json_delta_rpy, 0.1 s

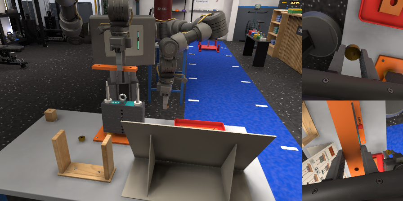R 519 -49 338, 0 0 -100, -93 36 0, 31. L 434 166 102, 0 0 -100, 93 -38 0, 29. Base. Camera 1349 -108 591, -88 19 -44, 21 98 1

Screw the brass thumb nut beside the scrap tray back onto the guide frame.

{"right": {"position": {"x": 2.5, "y": 5.0, "z": -13.8}, "grip": 0.00}, "left": {"grip": 0.22}}
